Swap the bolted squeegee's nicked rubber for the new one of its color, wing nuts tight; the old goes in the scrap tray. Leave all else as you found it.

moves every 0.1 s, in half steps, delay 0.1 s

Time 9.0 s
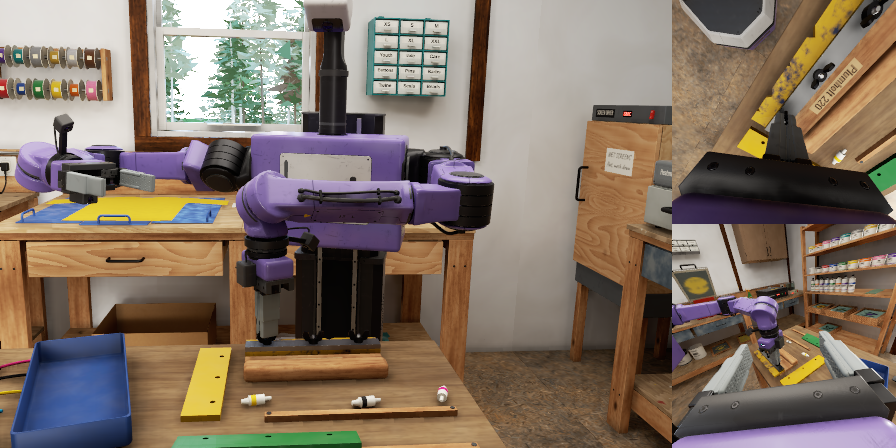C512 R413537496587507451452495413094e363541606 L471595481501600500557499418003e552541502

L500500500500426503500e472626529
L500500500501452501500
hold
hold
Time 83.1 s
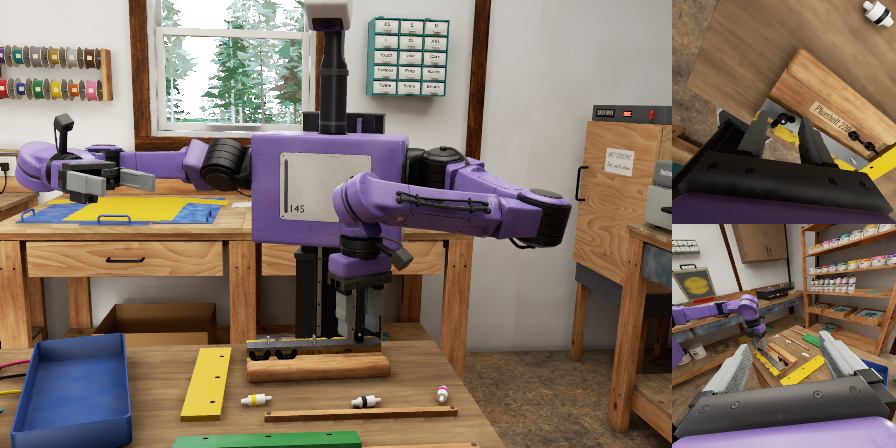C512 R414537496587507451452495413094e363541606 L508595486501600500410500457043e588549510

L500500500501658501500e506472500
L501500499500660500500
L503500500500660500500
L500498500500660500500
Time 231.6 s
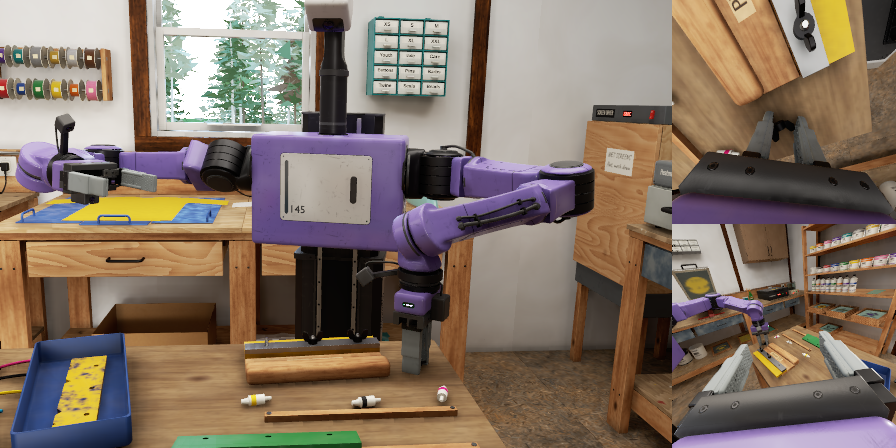C512 R415537495587507452452495412094e363541605 L531605475500600500546500589031e602538518

hold
hold
L500500500500500500514
hold
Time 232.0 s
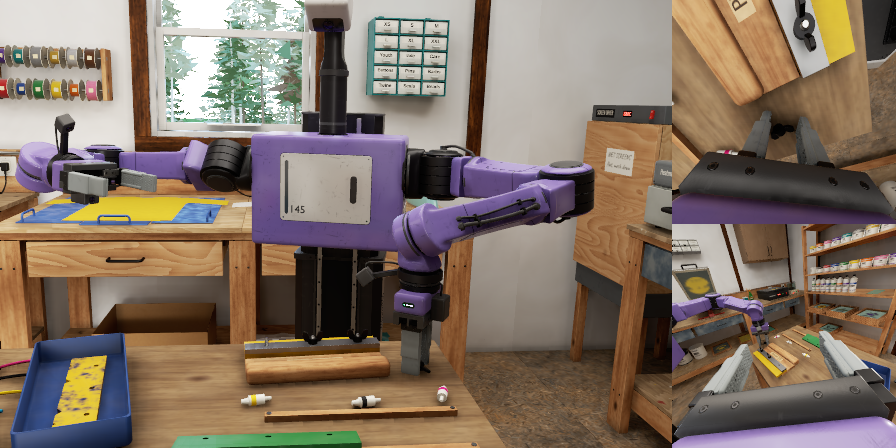C512 R414537495587507452452495412094e363541605 L531605475500600500546500589039e602538518

hold
hold
L500490500
L500472500
L500460503503494508500
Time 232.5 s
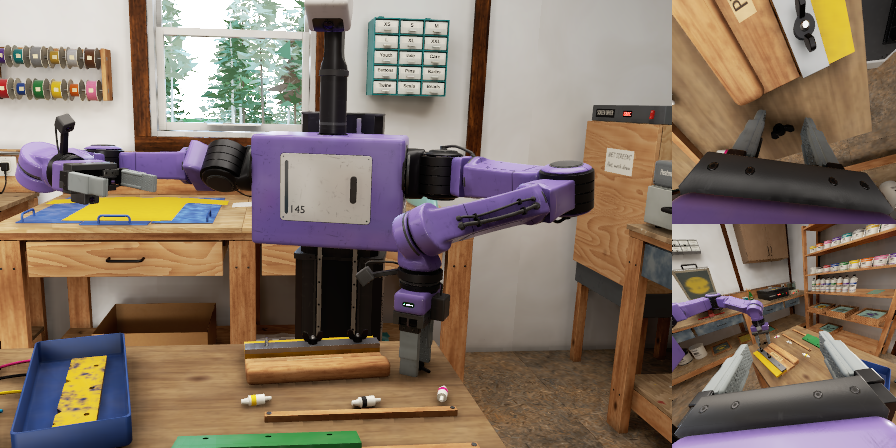C512 R414537495587507452452495412094e363541605 L531604475500600500546500589051e602538518

L500460503509486522500
L500466506518474545500
L499476504524460570500
L499482501526448591500
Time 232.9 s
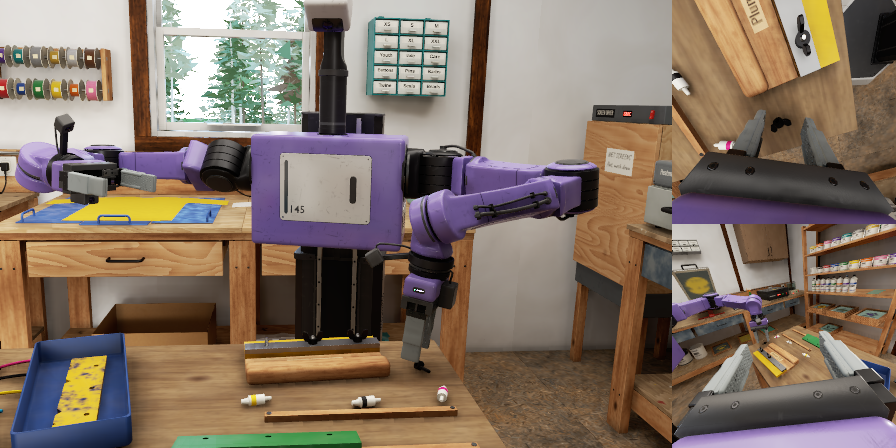C512 R414537495587507452452495412094e363541605 L530598476485599506538500593051e605537521

L500484497522442604500
L503482491514440610500
L505478489504440609500
L511480486497444596500
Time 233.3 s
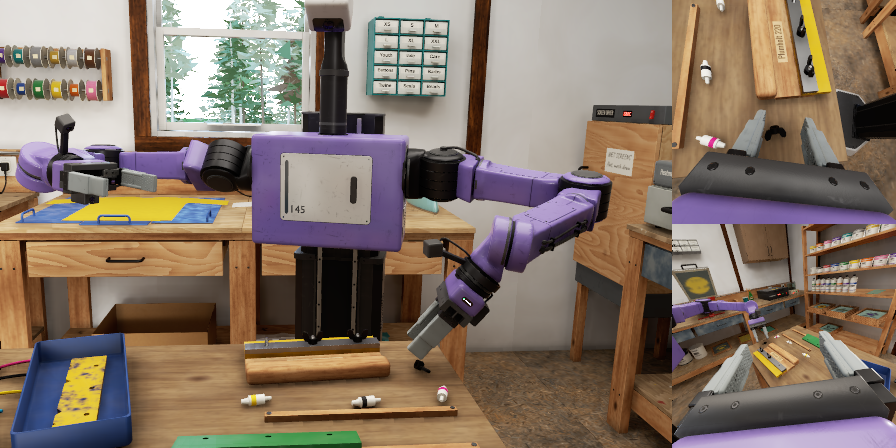C512 R415537495587507452452495412094e363541605 L530596476433574505508500600051e617544536

L514484485493452577500
L514492485494466552500
L508500491
L504504496
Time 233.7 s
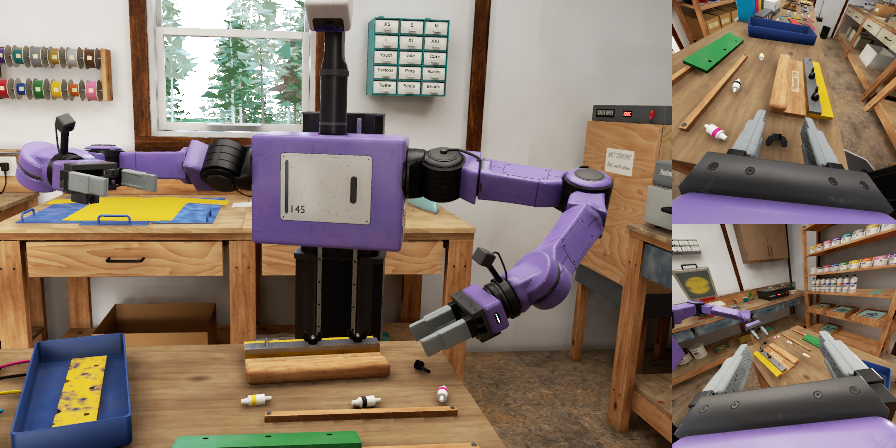C512 R415537495587507452452495412094e363541605 L531593474410540485483500599051e624544549

L501506499
hold
hold
hold
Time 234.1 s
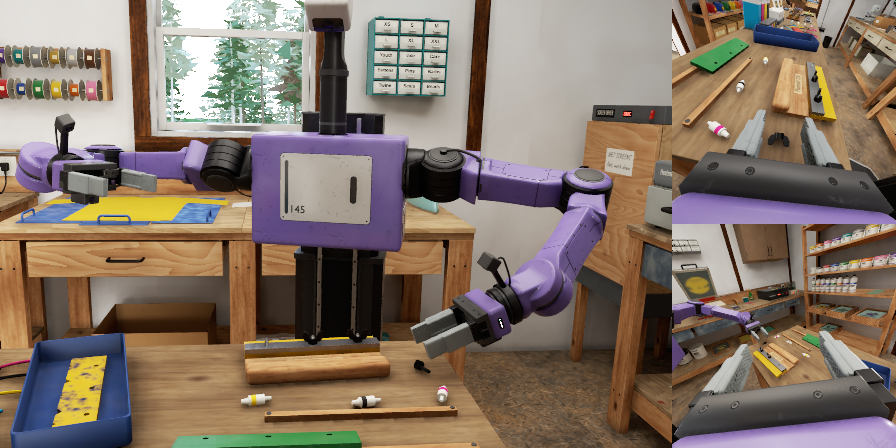C512 R415537495587507452452495412094e363541605 L532594473409538483481500598051e624545550

L500500500500498500500
hold
hold
L500500500500500500500
hold
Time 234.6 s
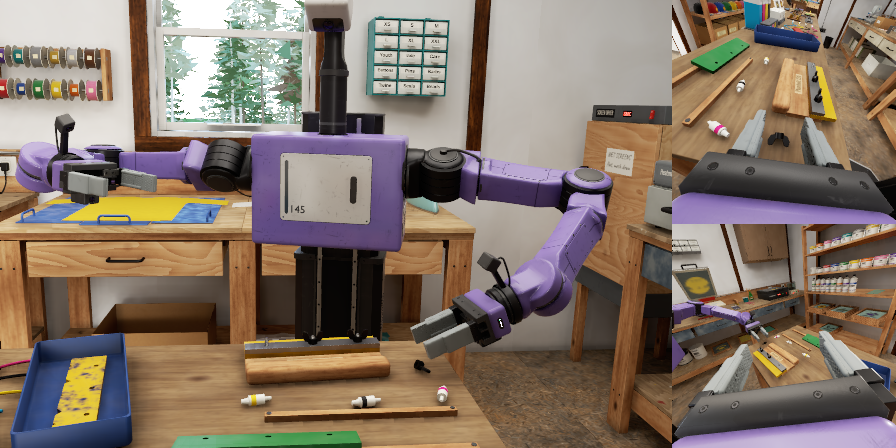C512 R415537495587507452452495412094e363541605 L531594473409538482480500598051e624545550

hold
L501516499500496500497
L501532499500494500500
L501542499500494500500
L501540499
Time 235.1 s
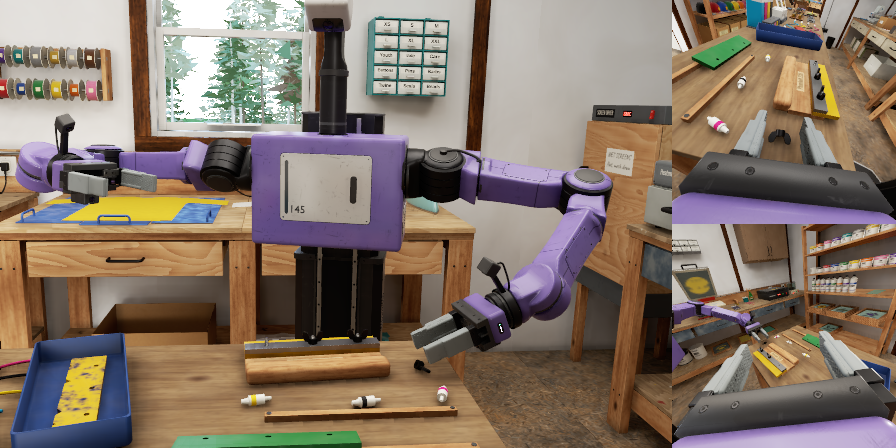C512 R414537495587507452452495412094e363541605 L532597473409538480479500598048e624545550

L501528499
L500518500500498500500
hold
hold
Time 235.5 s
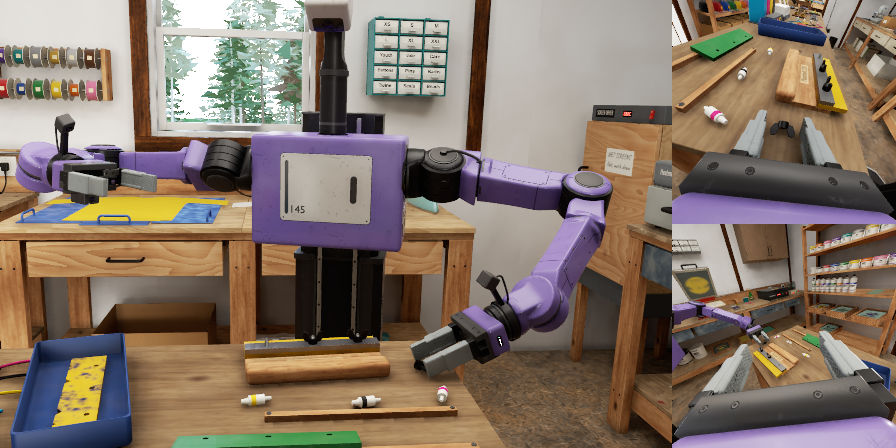C512 R414537495587507452452495412094e363541605 L532602473410537479477500597048e624546548

hold
hold
L500500500500500500460
L500500500500500500460
L500500500500500500460
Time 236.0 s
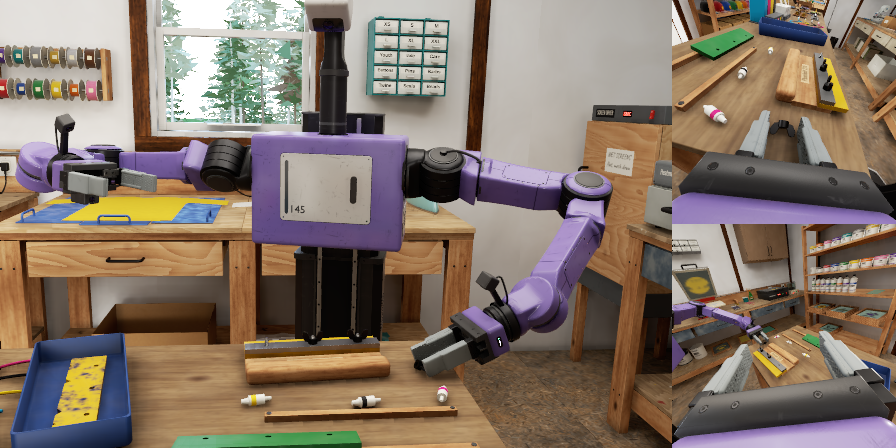C512 R414537495587507452452495412094e363541605 L532602473410537479477500597034e624546548

hold
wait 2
L500480500501500493500
L499464501505500483500
L496460502509502462500
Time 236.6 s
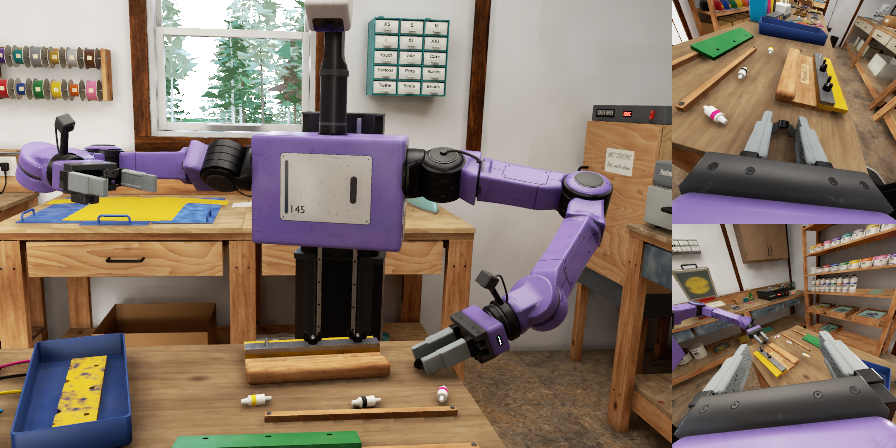C512 R415537495587507452452495412094e363541605 L532601473410539479477500597034e624546549

L493468502516502443500
L493482499519502422500e483476451
L496496496524500402500e462468412
L503506491527496382500
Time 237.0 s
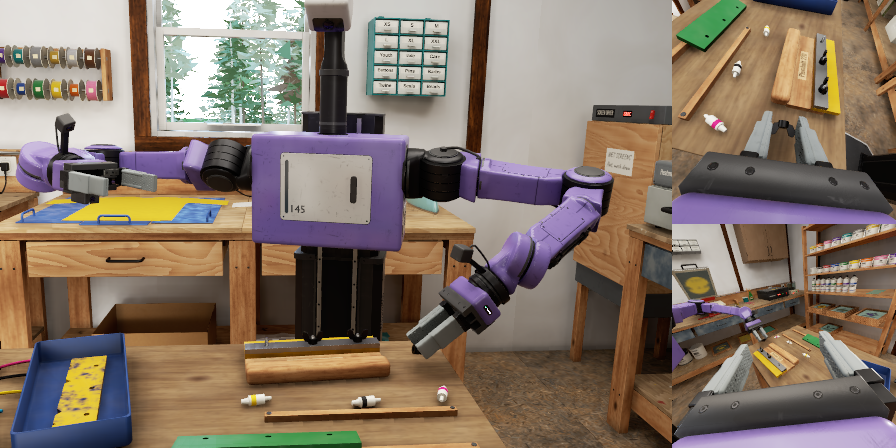C512 R415537495587507452452495412094e363541605 L530596474427567486480499598034e623543547

L507510490528496369500
L510510490528496363500
L508508494528496363500e312404341
L507508498528498372500e291406368
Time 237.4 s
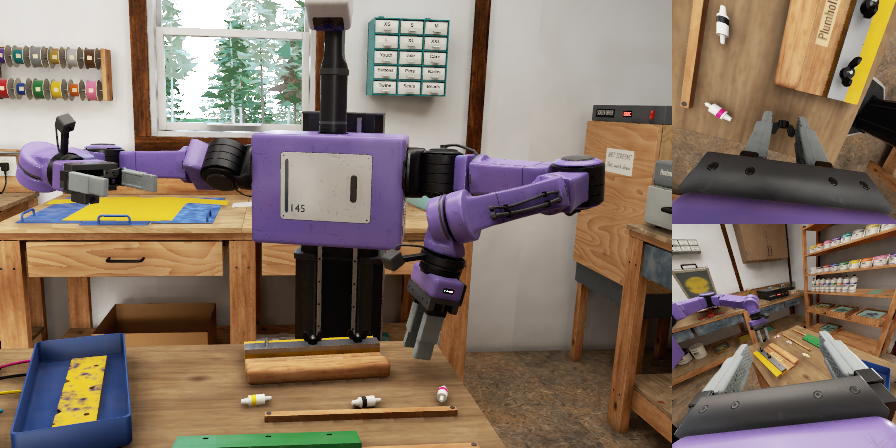C512 R415537495587507452452495412094e363540605 L530598473487599499479498598034e609535525

L508508500523498389500e301430405
L506512500518500417500
L504520501511500447500
L501524501506500473500
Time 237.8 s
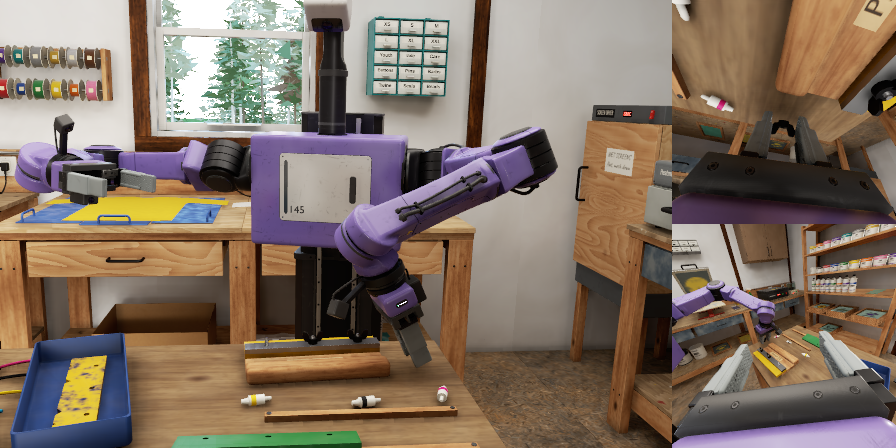C512 R414537495587507452452495412094e363541605 L531600473545589511477500597034e578523507

L501520501
L500514503
hold
hold
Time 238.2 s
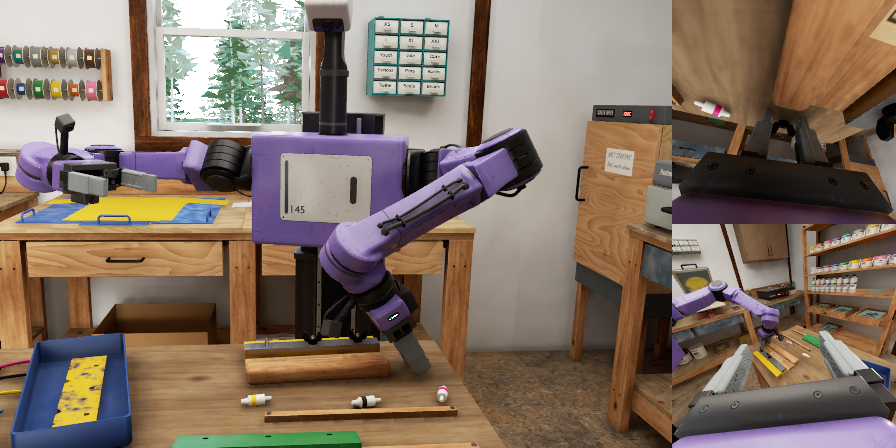C512 R415537495587507452452495412094e363541605 L532603473551585512477500597034e571524505

hold
hold
L500500500500500500516
hold
hold
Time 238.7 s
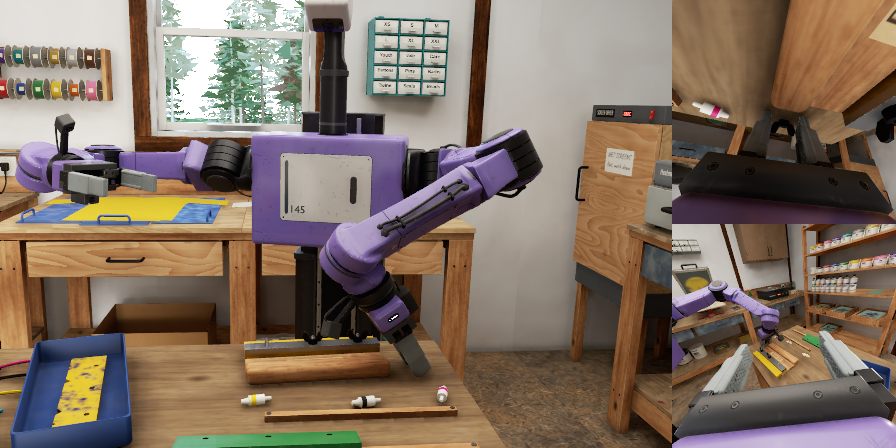C512 R414537495587507452452495412094e363541605 L532603473551585512477500597050e571524505

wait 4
L500496500
L500482500
L500466500499494501477
L500458503497472509500
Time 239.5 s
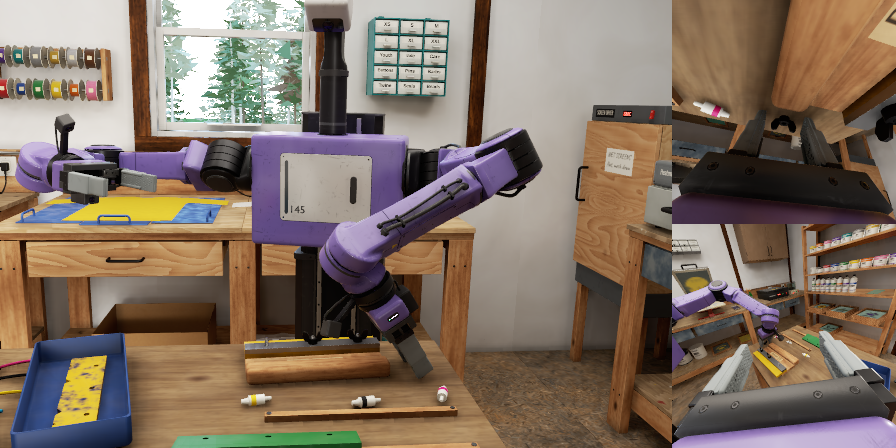C512 R414537495587507452452495412094e363541605 L531603473551585512477500597050e571524505

L500460506493442519500
L500468508484410529500
L500478508477386533500
L502482504467372532500
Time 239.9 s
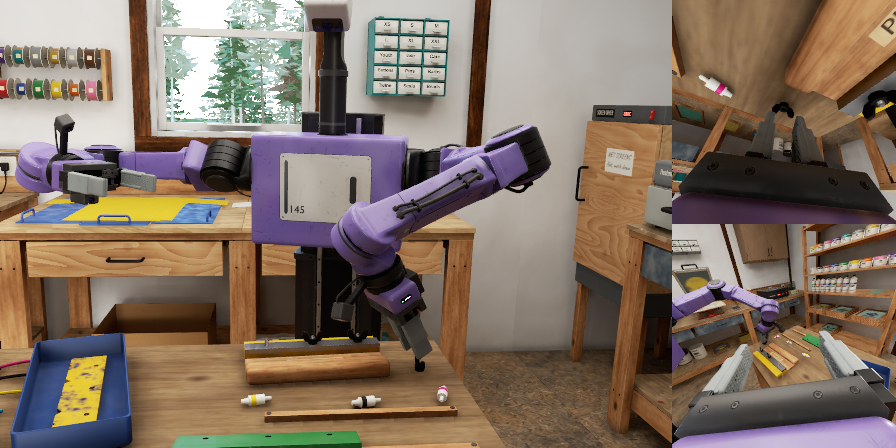C512 R414537495587507452452495412094e363541605 L531596474540589520453501588027e577523507

L503486500463366528500
L504486496457366520500
L506486494455370512500
L507488493461388507500
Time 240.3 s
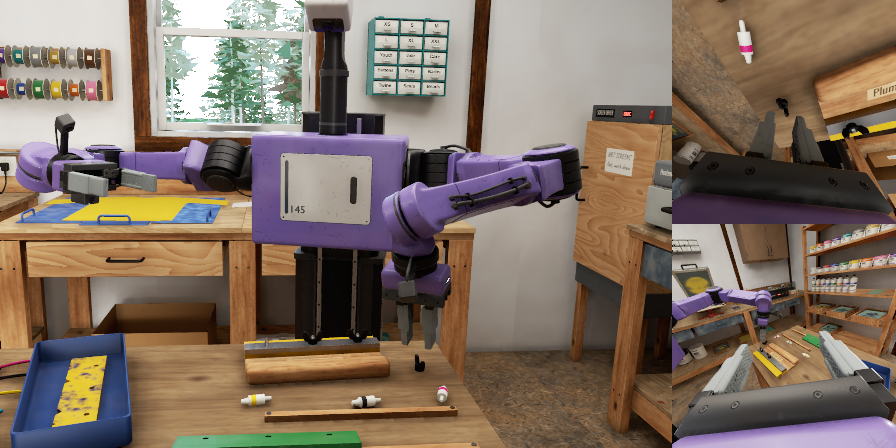C512 R415537495587507452452495412094e363541605 L532594474508598519406502535027e594530513

L508490494470412502500
L506498497483446500500
L501502499
L500506500496490499500
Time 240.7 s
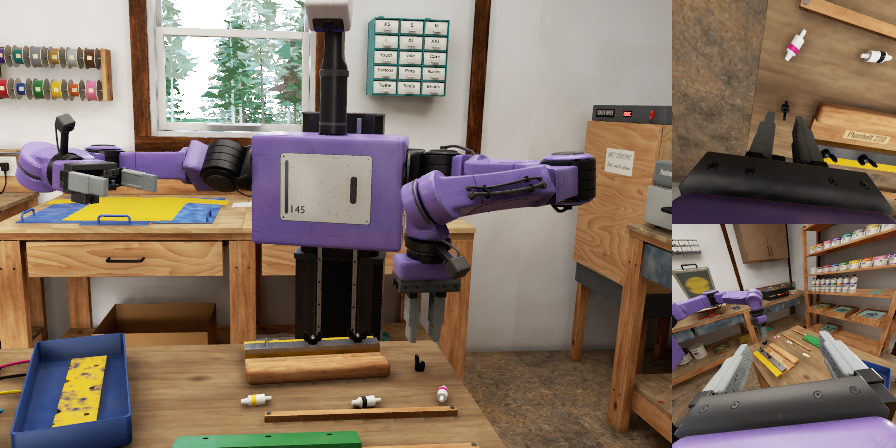C512 R415537495587507452452495412094e363541605 L533592473500600502402500481027e602533519

hold
hold
hold
hold
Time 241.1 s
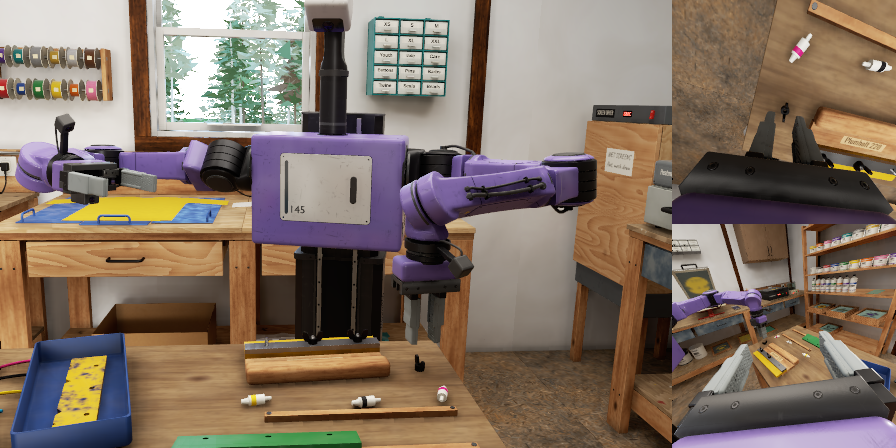C512 R414537495587507452452495412094e363541605 L533593473500600500403500477027e603534519

L499520501500500500491e501518499
Re500498500 L497538500500498500500e498522496
L497550500
L497548500
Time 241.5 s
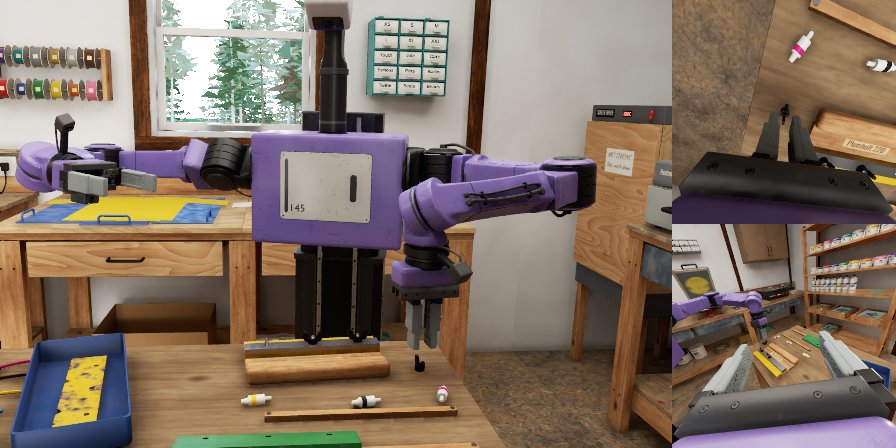C512 R414537495587507452452495412094e363540605 L532596473500600500403500477018e603535519

L499532501
hold
L500506500
hold
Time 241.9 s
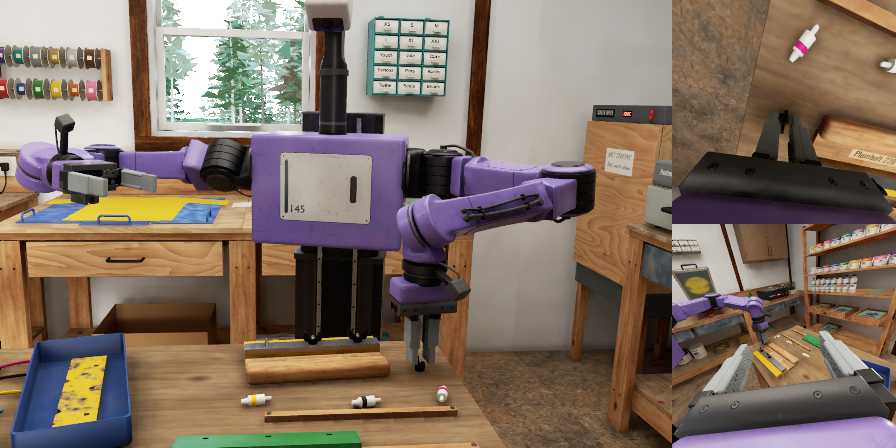C512 R414537495587507452452495412094e363541605 L532602473500600500403500476018e602538518

hold
L500500500500500500482
hold
hold
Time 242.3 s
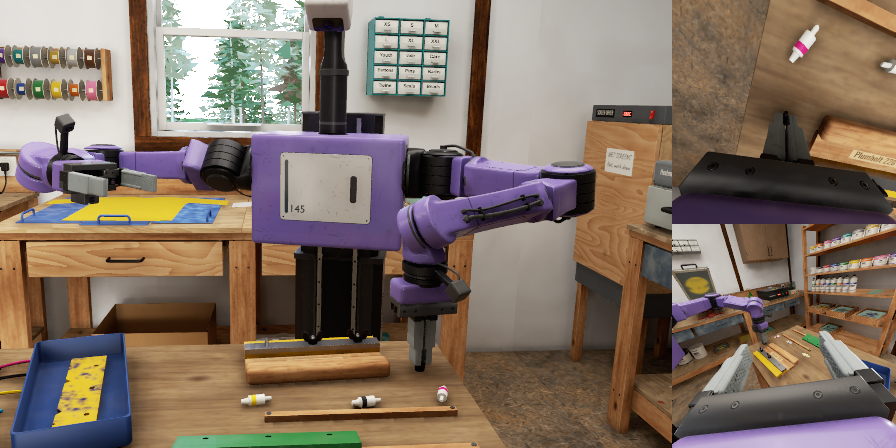C512 R414537495587507452452495412094e363541605 L532602473500600500403500476003e602538518

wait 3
L500472500
L500446500
L494426500500494500500
L484426502500482500500
